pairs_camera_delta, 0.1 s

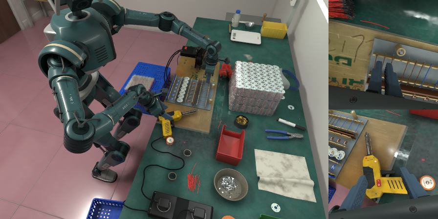R 15 14 1033, 59 39 71, 31 70 -64, 62. L 255 -172 1289, 0 68 73, -26 71 -66, 7. Base. Camera 868, 1 -68 -73

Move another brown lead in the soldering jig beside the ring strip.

R: rotation rx=+0.0 ry=+0.1 rz=-0.1 | L: position x=-1 y=+4 z=+6 grip=+2
